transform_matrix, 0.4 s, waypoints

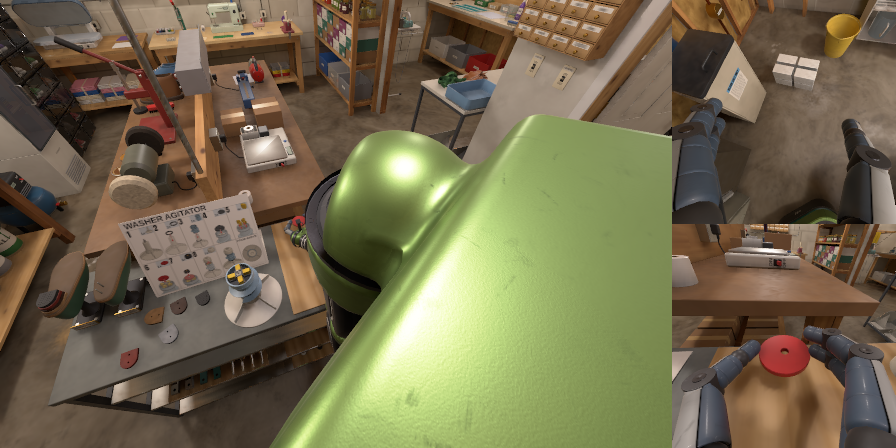R 499 -652 90, 60 -76 -24, -76 -64 14, 50, tips 0 -35 145, 12 29 146, -12 35 146. L 224 659 121, 24 63 -74, 83 -52 -18, 126, tips 0 75 145, 12 -74 147, -12 -74 147. Base. Head -66 50. Camera 63 -71 909, 26 -59 -77, -91 -41 0
right matrix: 0.266 -0.755 0.599 0.499 -0.097 -0.639 -0.763 -0.652 0.959 0.144 -0.243 0.090; gripper: 0.050; thumb: 0.000 -0.035 0.145; index: 0.012 0.029 0.146; middle: -0.012 0.035 0.146
left matrix: 0.498 0.834 0.237 0.224 0.573 -0.522 0.632 0.659 0.651 -0.179 -0.738 0.121; gripper: 0.126; thumb: 0.000 0.075 0.145; index: 0.012 -0.074 0.147; middle: -0.012 -0.074 0.147
base: 0.000 0.000 0.000
head: -1.148 0.871

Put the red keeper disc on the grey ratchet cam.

right matrix: 0.275 -0.370 0.887 0.499 0.037 -0.918 -0.395 -0.523 0.961 0.141 -0.239 0.184; gripper: 0.036; thumb: 0.000 -0.032 0.145; middle: -0.012 0.030 0.146
left matrix: 0.498 0.834 0.238 0.224 0.574 -0.522 0.631 0.659 0.651 -0.178 -0.738 0.120
